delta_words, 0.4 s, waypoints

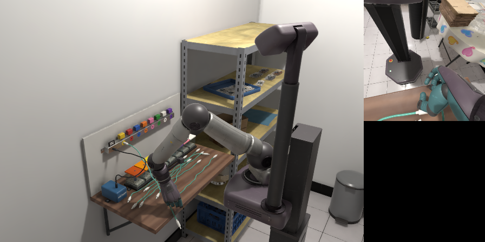R -14 964 1240, 21 87 44, 37 35 -86, 11, tips 17 28 106, 18 65 108, 6 44 74, -10 40 66, -21 39 59. Base. Camera 1854, 0 41 91, 100 0 0

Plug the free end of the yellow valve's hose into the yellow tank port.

R right 2 away 5 tipnear 18 cw 4 tipright 12 close 1t500500500i500500500m500500500l500500500 B500500500
